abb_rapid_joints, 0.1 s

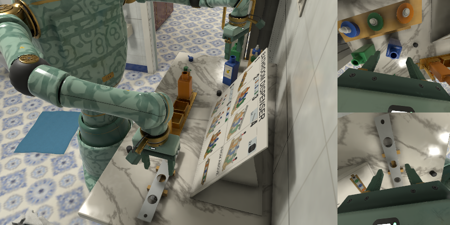R joints 94 22 -101 53 -113 94 -108, 623 -207 77, 1 -1 -100, -93 -36 0, 60. L joints 74 52 -56 87 123 -132 72, 525 363 148, 0 1 -100, -9 -100 -1, 72. Torso joints 331. Base. Camera 925 -487 638, -50 55 -66, 76 64 -4
T_ROB_R: MoveAbsJ [94.4,21.6,-101.2,53.5,-113.4,93.9,-107.5], vmax, fine, tool0;
T_ROB_R: g_MoveTo 60.3;
T_ROB_L: MoveAbsJ [74.4,52.2,-56.4,87.3,122.6,-131.5,71.8], vmax, fine, tool0;
T_ROB_L: g_MoveTo 72.3;
Set_torso [330.6];
Set_base [0.0,0.0,0.0];

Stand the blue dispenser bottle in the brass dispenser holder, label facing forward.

T_ROB_R: MoveAbsJ [94.2,21.5,-101.2,53.3,-113.4,93.8,-107.6], vmax, fine, tool0;
T_ROB_L: MoveAbsJ [68.2,51.0,-52.7,86.9,116.3,-128.1,68.2], vmax, fine, tool0;
Set_torso [332.1];
